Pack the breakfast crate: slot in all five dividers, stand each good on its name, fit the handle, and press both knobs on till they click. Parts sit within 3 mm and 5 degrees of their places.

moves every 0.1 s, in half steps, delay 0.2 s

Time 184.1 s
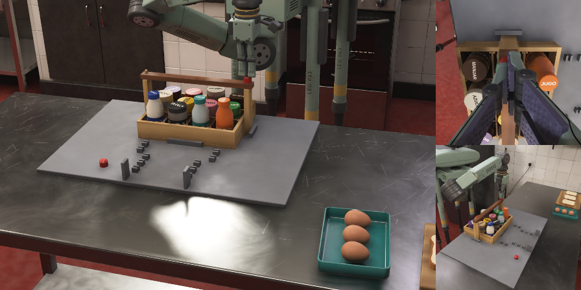C528 R509671670500600500469500405000e440640719

R500532500
R500534500
hold
hold
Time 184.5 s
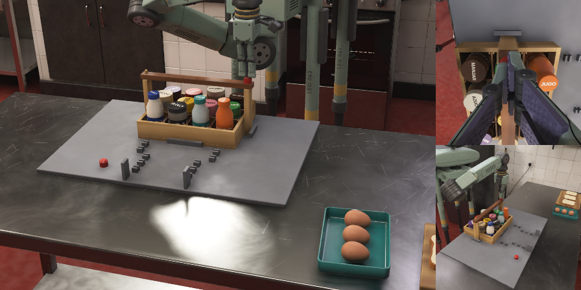C528 R509671670500600499469499405000e440641719

R500514500
R500496500502498500521
R500492500
hold
hold
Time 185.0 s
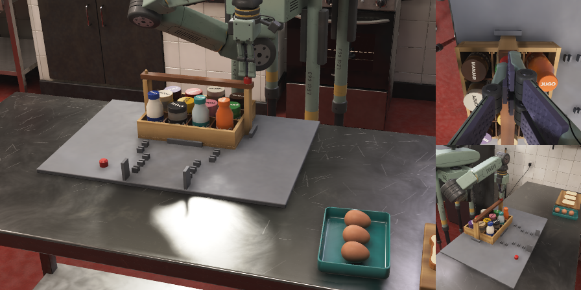C528 R509670669500600500470500405000e440641719

hold
hold
R500502500
R500516500
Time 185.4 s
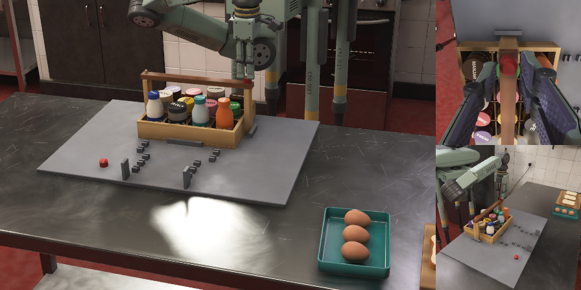C528 R509670670500600500470500405027e440640719

R500528500
R498522500
hold
R500502500
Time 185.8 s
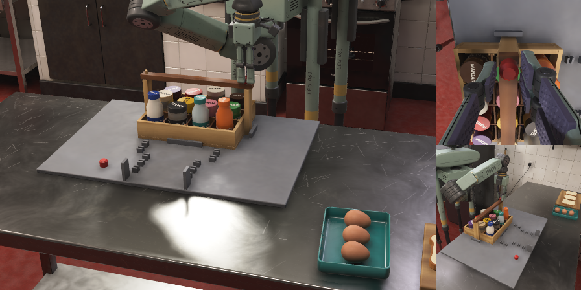C528 R509674670500600500470500405027e440642719

R500500500500500500493
R500500500
hold
hold
hold
